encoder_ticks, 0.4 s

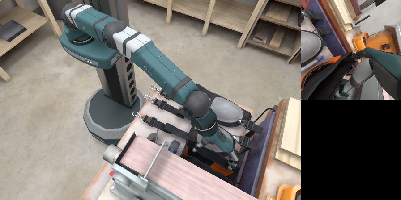R joints -73 68 32 39 -30, 303 773 1002, 32 4 -95, -11 99 0, 96, tips 15 -15 121, 21 109 122, 4 110 123. Torso joints 650. Camera 571 683 1678, -46 -27 -85, -50 87 -1
1220,2820,2411,2494,1711,96,15,-15,121,21,109,122,4,110,123,650

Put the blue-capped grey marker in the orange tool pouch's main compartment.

1183,2769,2499,2468,1775,96,15,-33,109,21,126,110,4,126,111,650
